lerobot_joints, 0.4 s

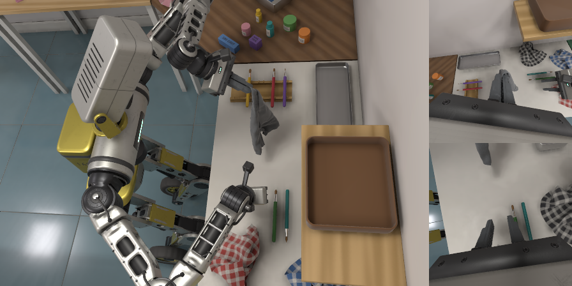R joints 84 51 -85 113 90 -65 -30, 438 -106 99, 16 42 -89, 98 0 17, 30. L joints 120 38 -77 122 81 -99 62, 422 109 349, 71 -1 -71, -25 -94 -24, 2. Torso joints 325. Base. Camera 549 -502 1222, -20 44 -88, 98 10 -17
{"right_j1.pos": 83.7, "right_j2.pos": 50.6, "right_j3.pos": -84.8, "right_j4.pos": 113.2, "right_j5.pos": 89.8, "right_j6.pos": -65.3, "right_j7.pos": -30.3, "right_grip.pos": 27, "left_j1.pos": 119.6, "left_j2.pos": 37.9, "left_j3.pos": -77.1, "left_j4.pos": 121.8, "left_j5.pos": 81.4, "left_j6.pos": -98.6, "left_j7.pos": 61.6, "left_grip.pos": 2, "t1.pos": 324.5, "forward.pos": 0.0, "left.pos": 0.0, "turn_left.pos": 0.0}

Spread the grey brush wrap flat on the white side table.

{"right_j1.pos": 83.7, "right_j2.pos": 50.6, "right_j3.pos": -84.8, "right_j4.pos": 113.2, "right_j5.pos": 89.9, "right_j6.pos": -65.3, "right_j7.pos": -30.3, "right_grip.pos": 27, "left_j1.pos": 119.6, "left_j2.pos": 37.9, "left_j3.pos": -77.1, "left_j4.pos": 121.8, "left_j5.pos": 81.4, "left_j6.pos": -98.6, "left_j7.pos": 61.6, "left_grip.pos": 4, "t1.pos": 324.5, "forward.pos": 0.0, "left.pos": 0.0, "turn_left.pos": 0.0}
